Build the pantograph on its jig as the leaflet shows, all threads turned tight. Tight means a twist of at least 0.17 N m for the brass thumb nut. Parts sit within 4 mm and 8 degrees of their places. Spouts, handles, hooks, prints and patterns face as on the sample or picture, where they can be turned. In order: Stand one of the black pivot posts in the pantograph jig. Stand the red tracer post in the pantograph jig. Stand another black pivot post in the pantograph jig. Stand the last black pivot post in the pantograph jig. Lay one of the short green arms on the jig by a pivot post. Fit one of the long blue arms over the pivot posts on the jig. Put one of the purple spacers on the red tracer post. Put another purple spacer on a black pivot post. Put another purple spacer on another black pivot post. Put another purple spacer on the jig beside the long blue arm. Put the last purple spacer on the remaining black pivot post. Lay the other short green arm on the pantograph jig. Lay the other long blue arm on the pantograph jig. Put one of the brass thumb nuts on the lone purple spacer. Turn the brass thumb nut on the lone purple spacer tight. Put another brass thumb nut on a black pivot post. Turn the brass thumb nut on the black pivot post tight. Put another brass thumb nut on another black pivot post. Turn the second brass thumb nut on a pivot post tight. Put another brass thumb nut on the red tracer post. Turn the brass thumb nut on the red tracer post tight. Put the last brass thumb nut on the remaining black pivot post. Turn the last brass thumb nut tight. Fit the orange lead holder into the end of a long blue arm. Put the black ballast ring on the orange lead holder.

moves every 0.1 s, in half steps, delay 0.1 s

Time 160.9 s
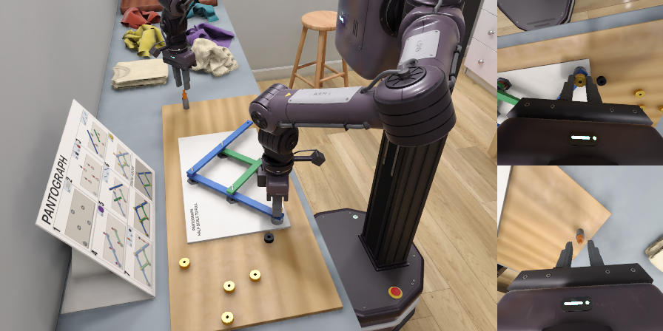C539 R439666557500600500422500562029e499565589 L512676420500600500492500400022e558574371

L503498500500534500500
L503498500500536500500e491490503
L503498500500536500500
L503498500500488500500
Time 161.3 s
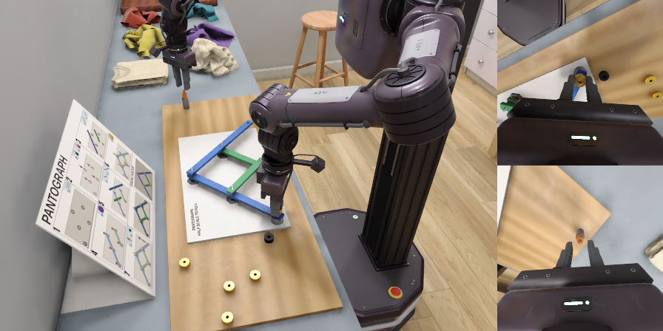C539 R439666557500600500422500562029e499565589 L512676420500600500467500405022e558574371

hold
hold
hold
hold
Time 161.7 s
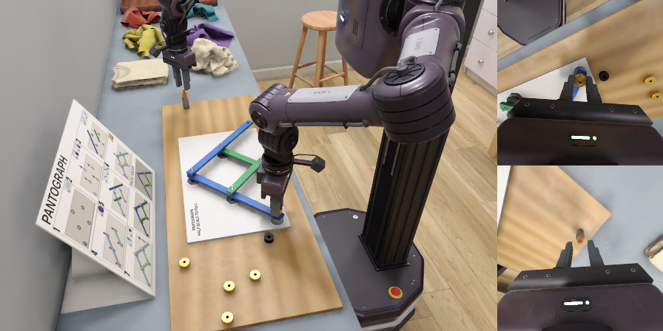C539 R439666557500600500422500562029e499564589 L512676420500600500471500404022e558574371

L503498500500526500500
L503498500500554500500
L503498500500566500500
L503498500500564500500
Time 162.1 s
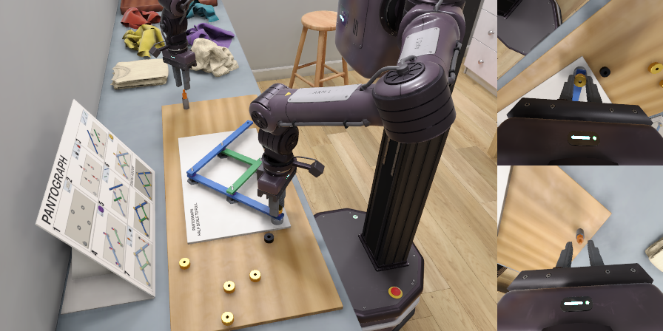C539 R439666557500600500422500562029e499564589 L513676420500600500449500414022e558573371

L503498500500542500500
hold
hold
L501498499500506500515
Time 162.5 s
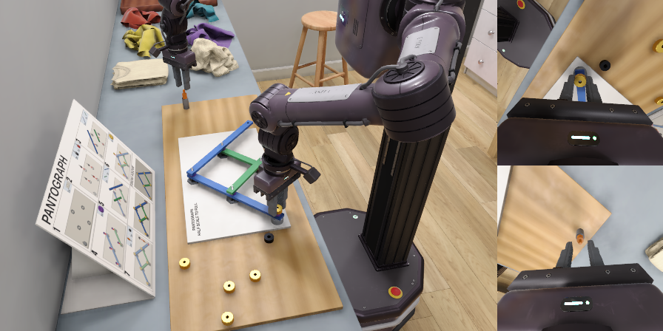C539 R439666557500600500422500562029e499564589 L513676420500600500432500427022e558573371

hold
hold
hold
L501500501500496500500
L501500501500466500500
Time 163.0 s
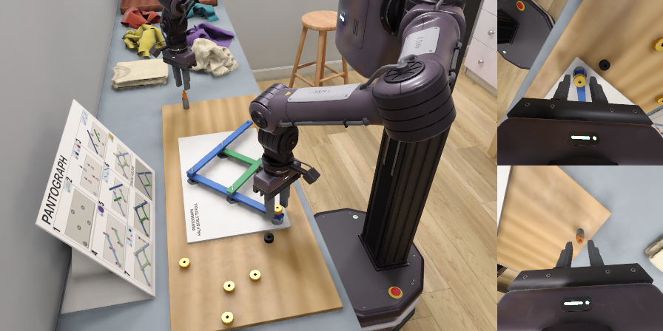C539 R439666557500600500422500562029e499564589 L513676420500600500430500428037e558573371

L503498500500434500500
L503498500500420500500
L503500500500418500500
L501500501500418500500
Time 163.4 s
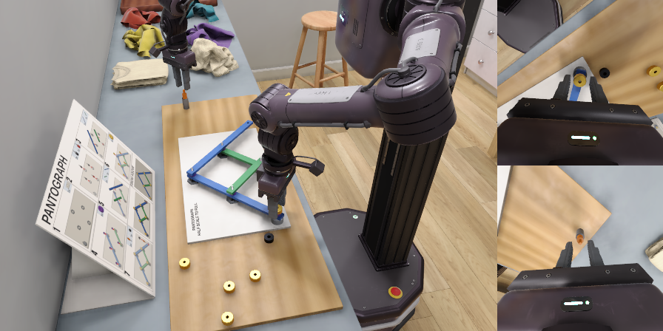C539 R439666557500600500422500562029e499564589 L513676420500600500473500404037e558575371

L500496500500424500500
L501482496500452500500
L497466489500482500500e504486499
L489466469500484500500e509482497
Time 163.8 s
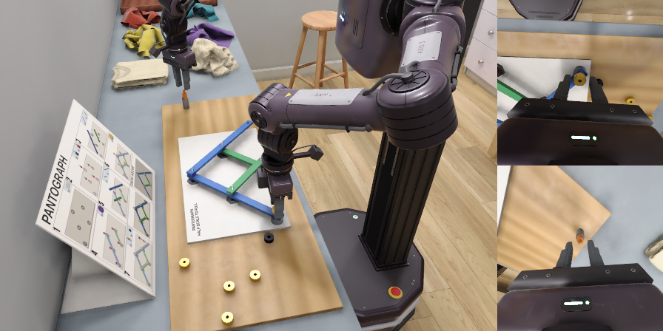C539 R439666557500600500422500562029e499565589 L512673419500600500518500402037e560574371

L481474449500474500500
L478484438500468500500
L477492436500468500500
L475496437499468499500
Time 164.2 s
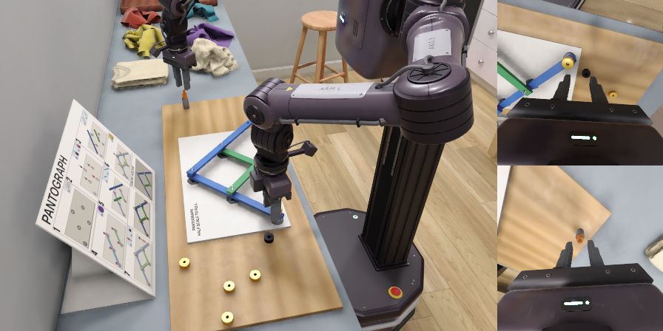C539 R439666557500600500422500562029e499565589 L508669410500600500534500406037e564573369

L475498437497466500500
L475498437499466501500
L478500438500466500500
L478500438500466500500
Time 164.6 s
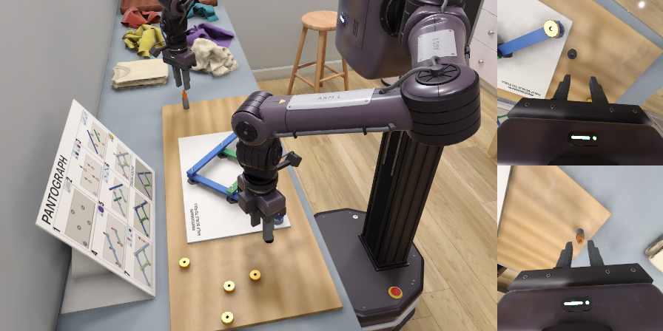C539 R439666557500600500422500562029e499565589 L502668396500600500557500418037e566573369

L475498437500466500500
L475498437499468501500
L475498437499468501500
L475498437499466501500e476494507
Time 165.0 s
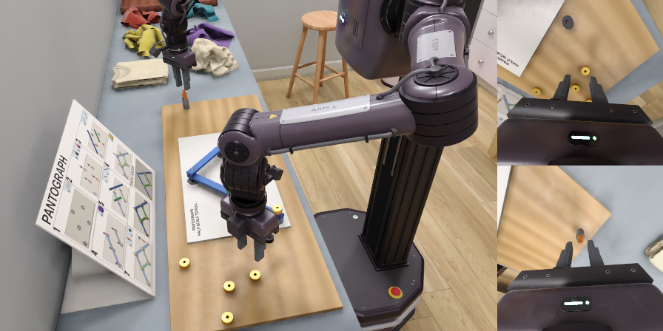C539 R439666557500600500422500562029e499565589 L496669380500600500578500438037e564573369

L477498439500466500500
L475500437500466500500
L477504439499466501500
L477512442499468501500
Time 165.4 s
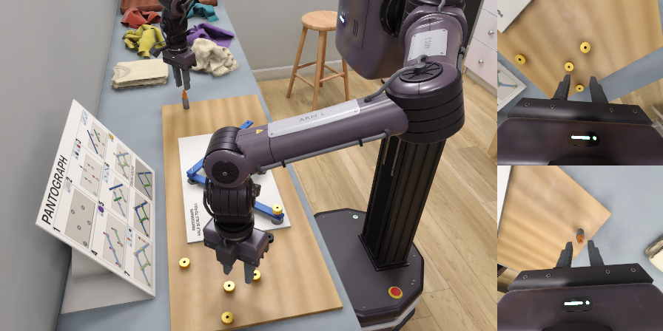C539 R439666557500600500422500562029e499565589 L491669367500600501591500458037e560573370

L479522447500470500500
L488528465499482499500
L495528483
L500516494499500501500
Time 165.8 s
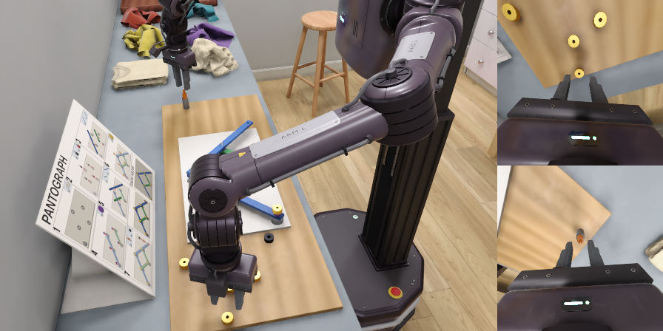C539 R439666557500600500422500562029e499565589 L486673356501600500597499477037e553576374

hold
L504498501
hold
hold
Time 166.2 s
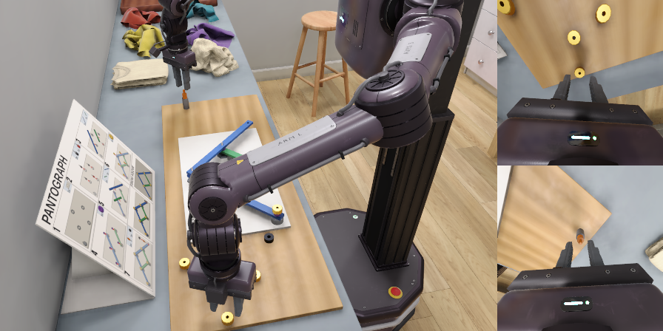C539 R439666557500600500422500562029e499565589 L486676355500600500597500477037e552577374

hold
L501498504
hold
hold
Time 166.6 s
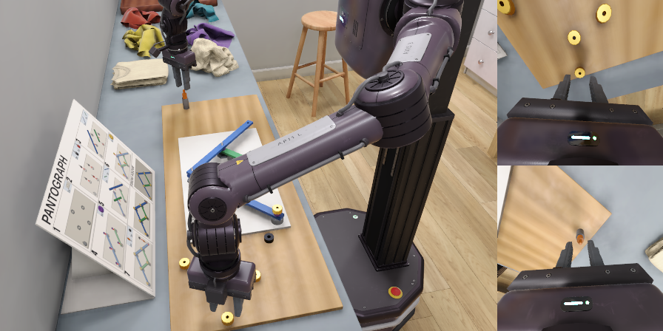C539 R439666557500600500422500562029e499565589 L486676355500600500597500477037e552577374

L503498503
hold
hold
L503508503
L503520503
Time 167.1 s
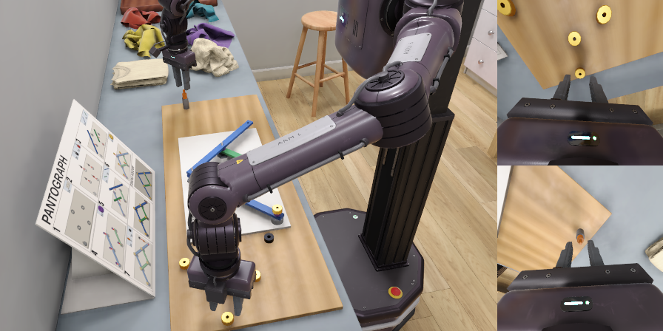C539 R439666557500600500422500562029e499565589 L486677355500600500597500477037e552577374

L503530503
L501536501
L503532500
L503520503
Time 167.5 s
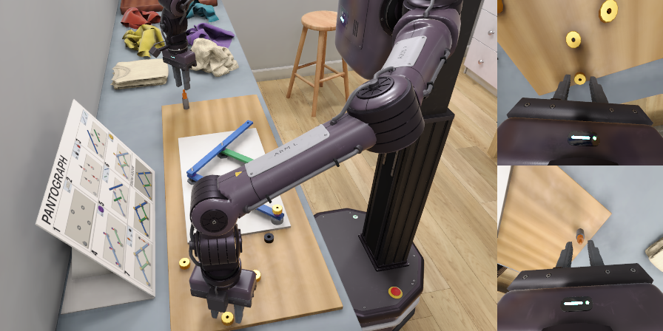C539 R439666557500600500422500562029e499565589 L486684355500600500597500477037e550580375

L503508503
hold
hold
L503498500500500500463
hold
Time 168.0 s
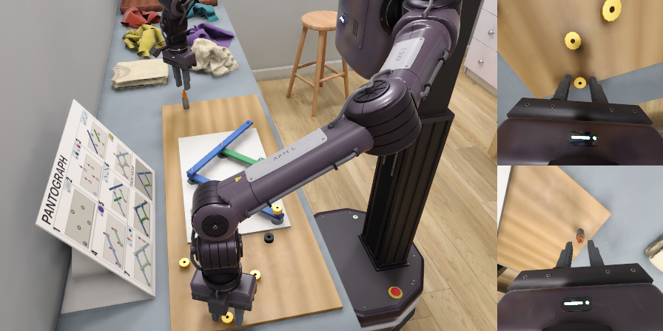C539 R439666557500600500422500562029e499565589 L486686356500600500597500477037e549582376

hold
hold
hold
hold
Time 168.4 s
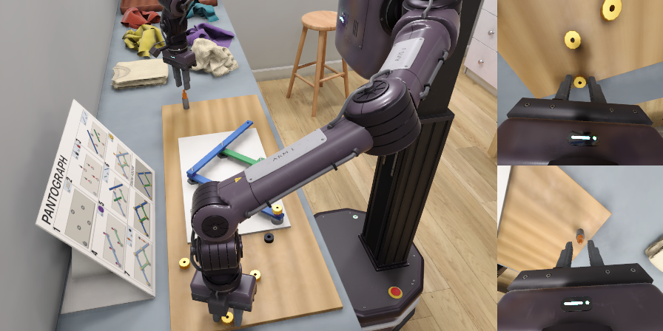C539 R439666557500600500422500562029e499565589 L486686355500600500597500477024e549582376

hold
hold
L503478503
L503454506
L501430516500496500500
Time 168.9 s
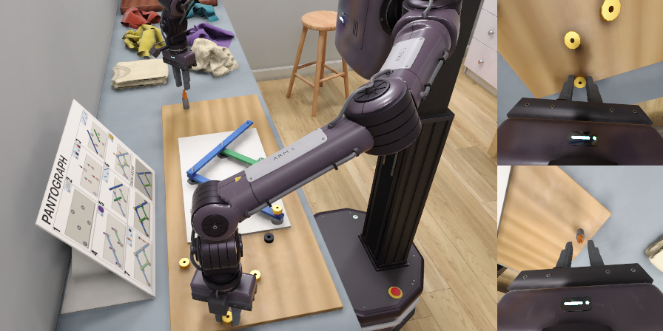C539 R439666557500600500422500562029e499565589 L486684355500600500597500477023e550581376

L502420531500492500500
L502430548500482500500
L502450562500472500500
L501470575500466500500e503490500
